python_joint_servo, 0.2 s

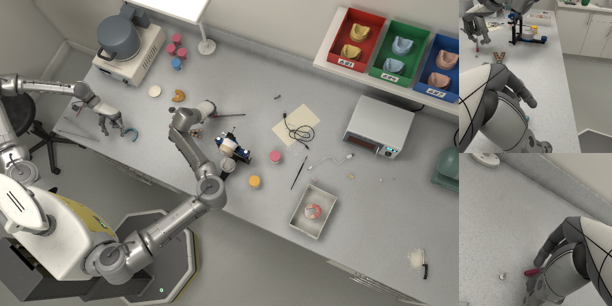R joints 74 30 -85 88 39 -68 90, 741 -4 48, 1 3 -100, 100 -4 1, 10, tips 17 32 122, 18 69 123, 7 47 80, -11 43 71. L joints 72 87 -93 119 147 -41 -36, 420 266 90, -52 -35 -78, -57 82 0, 36, tips 13 -15 134, 16 -87 136, 7 -47 80, -11 -43 71. Torso joints 750. Base. Camera 382 -651 1599, 17 28 -95, 62 -78 -12
right.servo_j([1.284, 0.518, -1.482, 1.535, 0.681, -1.188, 1.575])
right.gripper.move(0.010)
right.move_thumb(0.017, 0.032, 0.122)
right.move_index(0.018, 0.069, 0.123)
right.move_middle(0.007, 0.047, 0.080)
right.move_ring(-0.011, 0.043, 0.071)
left.servo_j([1.248, 1.524, -1.616, 2.082, 2.571, -0.723, -0.620])
left.gripper.move(0.036)
left.move_thumb(0.013, -0.015, 0.134)
left.move_index(0.016, -0.087, 0.136)
left.move_middle(0.007, -0.047, 0.080)
left.move_ring(-0.011, -0.043, 0.071)
torso.move(0.750)
base.move(0.000, 0.000, 0.000)

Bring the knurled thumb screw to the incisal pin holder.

right.servo_j([1.296, 0.502, -1.507, 1.519, 0.685, -1.175, 1.582])
right.move_middle(0.007, 0.047, 0.081)
left.servo_j([1.246, 1.522, -1.616, 2.079, 2.572, -0.723, -0.623])
left.move_index(0.016, -0.088, 0.135)
left.move_ring(-0.011, -0.044, 0.071)
torso.move(0.751)
